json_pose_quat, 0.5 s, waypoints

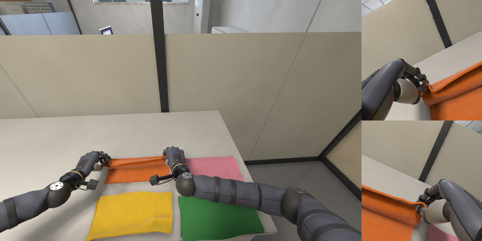R 559 69 887, 48 35 -81, 85 6 53, 0, tips 17 46 122, 21 59 126, 3 53 124, -12 50 121, -28 51 110. L 540 335 884, 53 -20 -82, -85 -8 -53, 0, tips 17 -46 122, 25 -58 126, 4 -54 124, -12 -50 122, -28 -52 110. Base. Head 0 38. Camera 136 0 1437, 79 0 -61, 0 -100 0
{"right": {"position": [0.559, 0.069, 0.887], "rotation": [0.073, 0.615, 0.725, 0.301], "gripper": 0.000, "thumb": [0.017, 0.046, 0.122], "index": [0.021, 0.059, 0.126], "middle": [0.003, 0.053, 0.124], "ring": [-0.012, 0.050, 0.121], "little": [-0.028, 0.051, 0.110]}, "left": {"position": [0.540, 0.335, 0.884], "rotation": [0.122, -0.682, 0.668, -0.271], "gripper": 0.000, "thumb": [0.017, -0.046, 0.122], "index": [0.025, -0.058, 0.126], "middle": [0.004, -0.054, 0.124], "ring": [-0.012, -0.050, 0.122], "little": [-0.028, -0.052, 0.110]}, "base": [0.000, 0.000, 0.000], "head": [0.001, 0.662]}

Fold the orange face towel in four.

{"right": {"position": [0.602, 0.072, 0.916], "rotation": [0.031, 0.632, 0.729, 0.261], "thumb": [0.019, 0.070, 0.109], "index": [0.020, 0.039, 0.118], "middle": [0.004, 0.046, 0.121]}, "left": {"position": [0.580, 0.339, 0.912], "rotation": [0.081, -0.696, 0.673, -0.236], "thumb": [0.019, -0.068, 0.109], "index": [0.020, -0.038, 0.118], "middle": [0.004, -0.047, 0.121], "ring": [-0.013, -0.051, 0.121]}, "head": [0.001, 0.665]}
